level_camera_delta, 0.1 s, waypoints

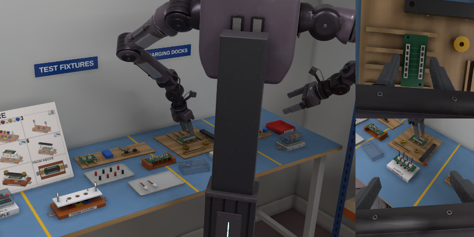R 450 642 1752, -76 52 39, 32 -22 92, 110. L 66 867 1975, 30 93 21, 57 0 -82, 46. Base. Camera 922, 1 38 93, 100 -2 0

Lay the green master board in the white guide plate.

R500500501 L500504500500500500500 B500500500
